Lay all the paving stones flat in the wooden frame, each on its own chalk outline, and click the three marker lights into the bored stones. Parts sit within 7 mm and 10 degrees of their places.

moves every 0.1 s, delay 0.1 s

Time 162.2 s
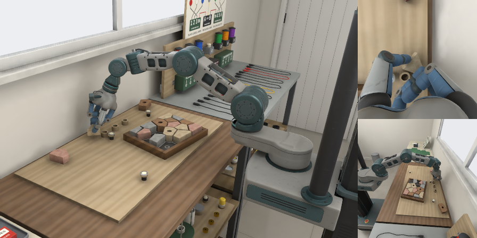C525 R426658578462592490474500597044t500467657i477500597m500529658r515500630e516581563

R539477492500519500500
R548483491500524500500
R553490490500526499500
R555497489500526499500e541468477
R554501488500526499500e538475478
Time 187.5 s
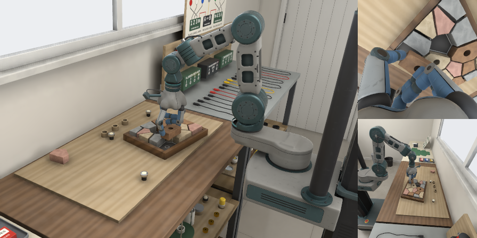C525 R500653560500600500563500578078t500452657i477500597m500549658r515500630e557549542

R497501493
R499500498
hold
hold
hold
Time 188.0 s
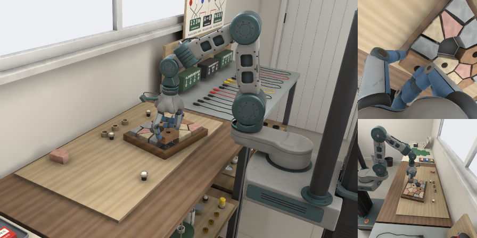C525 R498654558500600500565499576078t500452657i477500597m500549658r515500630e556549541

R500500500499501501500
R500502499
R500503500
R500504500
R500504500
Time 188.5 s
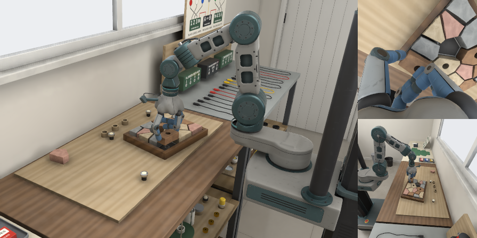C525 R498655558499600500566501575078t500452657i477500597m500549658r515500630e556549541

R500504500
R500504500
R500504500
R501504500
R501504500
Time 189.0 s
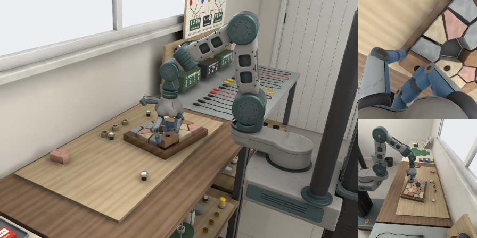C525 R498658558499600500566501575078t500452657i477500597m500549658r515500630e554549542

R500502500
hold
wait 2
Rt500486500m500511500
Rt500479498m500517499
Rt500474497m500520499
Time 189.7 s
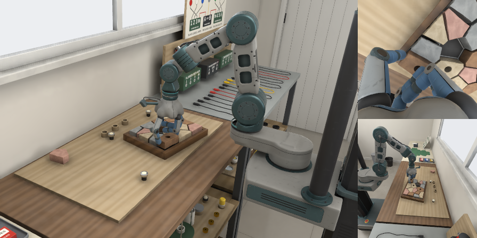C525 R498659558499600500566501575081t500450657i477500597m500550658r515500630e554550542

Rt500495499m500506499
R500501500t500509501m500495500
Rt500514502m500491500
Rt500509501
Rm500496500
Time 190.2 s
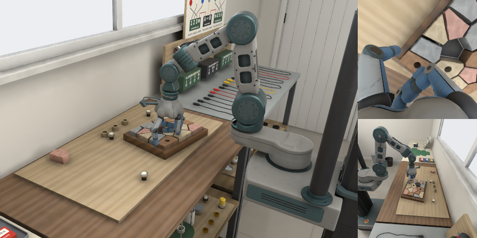C525 R498659558499600500566501575101t500440657i477500597m500560657r515500630e553550542

hold
hold
R500493500
R499487500
R494486498501500501500
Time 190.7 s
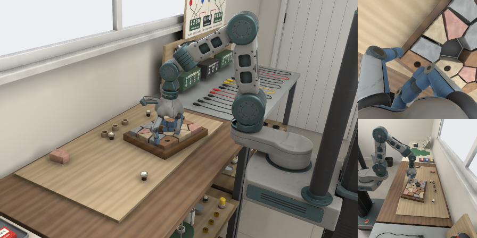C525 R498656557499600500566501575094t500444657i477500597m500556657r515500630e555549541

R485488496502499501500
R470492492503498503500
R458497488504497505500
R450500485505496506500
R447501485505496506500
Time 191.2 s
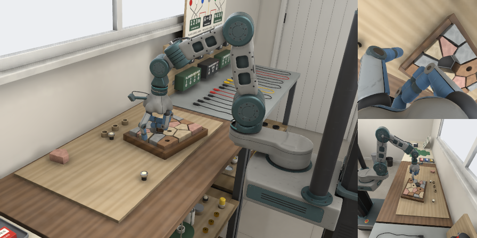C525 R481653553493600505563500578094t500444657i477500597m500556657r515500630e546551538

R445501485505496507500
R445500485505495507500
R445500484505495507500
R445500484505496508500
R445500485505496508500
